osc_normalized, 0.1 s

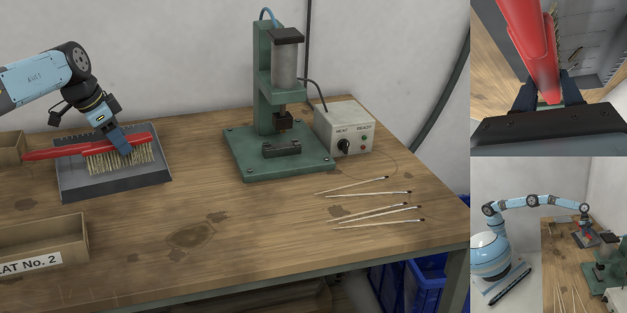R 509 -917 853, -23 -34 -91, 82 -57 0, 40. Camera -240 -218 1424, 46 -72 -53, -85 -53 -2

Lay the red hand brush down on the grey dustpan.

[0.002, -0.001, -0.019, 0.006, 0.002, 0.000, 0.35]
